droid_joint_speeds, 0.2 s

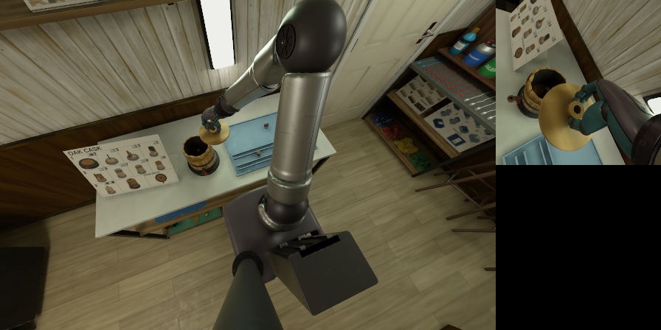R joints 18 30 26 115 -129 -11 94, 511 113 296, 1 -1 -100, 76 65 0, 31, tips 15 21 124, 25 68 126, 7 68 125, -10 42 56, -22 41 51. Torso joints 875. Base. Camera -1 132 919, 41 -15 -90, -35 -94 0

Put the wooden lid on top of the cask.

[-0.59, 0.34, -0.07, -0.19, 0.17, 0.42, 0.13, 0.83, 0.000, 0.000, 0.000, 0.000, 0.000, 0.000, 0.000, 0.000, 0.000, 0.000, 0.000, 0.000, 0.000, 0.000, 0.000, 0.000, 0.000, 0.000, 0.00]
